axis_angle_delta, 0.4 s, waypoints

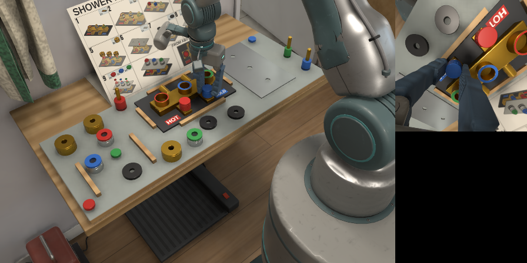R 534 -8 65, 0 1 -100, 87 49 1, 31. Camera -152 469 773, 57 -38 -73, -58 -81 -4

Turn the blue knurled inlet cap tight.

position: -0.1 -1.4 0.0; rotation: -0.01 0.01 -1.00 57.0; gripper: 2.0
